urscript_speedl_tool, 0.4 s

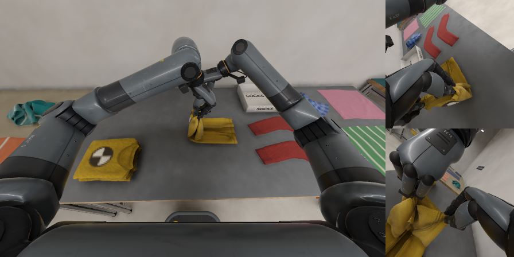R 25 367 473, -29 96 -3, -95 -29 -6, 0, tips 15 36 123, 24 50 125, 6 51 126, -13 47 121. L 23 367 355, -30 95 -1, -95 -30 -6, 0, tips 15 -39 124, 24 -51 125, 6 -53 125, -13 -48 121. Base. Head 0 52. Camera 1357, 0 79 62, 100 0 0

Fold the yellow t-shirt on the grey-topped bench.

speedl(in_tool([-0.039, -0.044, 0.001, -0.08, -0.01, -0.01]), a=5) # right
rq_move(255) # right
set_thumb([0.000, 0.000, 0.000]) # right
set_index([0.000, 0.000, 0.000]) # right
set_middle([0.000, 0.000, 0.000]) # right
set_ring([0.000, 0.000, 0.000]) # right
speedl(in_tool([-0.039, -0.047, -0.002, -0.08, 0.01, -0.02]), a=5) # left
rq_move(255) # left
set_thumb([0.000, 0.000, 0.000]) # left
set_index([0.000, 0.000, 0.000]) # left
set_middle([0.000, 0.000, 0.000]) # left
set_ring([0.000, 0.000, 0.000]) # left
set_base([0.000, 0.000, 0.000])
set_head([0.00, 0.00])
